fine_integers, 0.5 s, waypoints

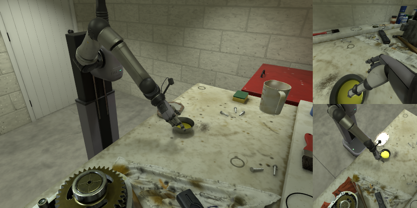R 637 -148 73, 45 55 -71, 66 -74 -16, 59, tips 12 -10 103, 13 88 104, 5 36 65, -9 34 57. Camera 957 -776 526, -51 72 -47, 81 58 0
63713,-14849,7292,-24366,-8415,-9075,5923,1245,-986,10339,1313,8827,10413,494,3566,6465,-879,3379,5723

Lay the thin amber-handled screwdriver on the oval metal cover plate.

62021,-18730,8009,-25398,-6946,-9595,3167,1258,1239,10463,1235,7100,10504,501,3602,6300,-872,3364,5583
